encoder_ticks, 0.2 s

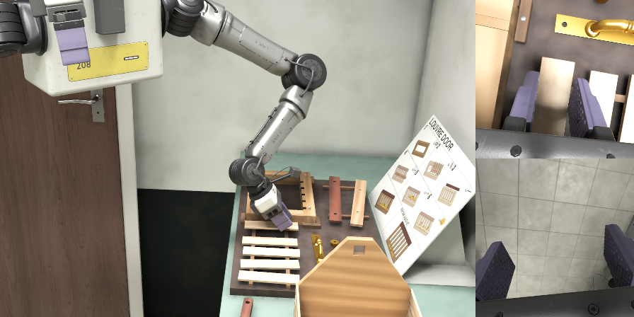R joints 117 50 -91 102 -73 98 -15, 502 -251 631, 13 6 -99, 93 -36 10, 94. L joints 48 53 -110 111 12 -82 -40, 352 349 69, 38 46 -80, 77 -63 0, 33. Torso joints 525. Base. Camera 1348 -591 840, -72 56 -40, 61 79 2
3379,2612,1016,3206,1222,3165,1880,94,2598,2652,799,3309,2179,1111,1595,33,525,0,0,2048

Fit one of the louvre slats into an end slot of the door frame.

3379,2612,1016,3207,1222,3165,1880,94,2617,2703,809,3384,2167,1096,1594,0,525,0,0,2048
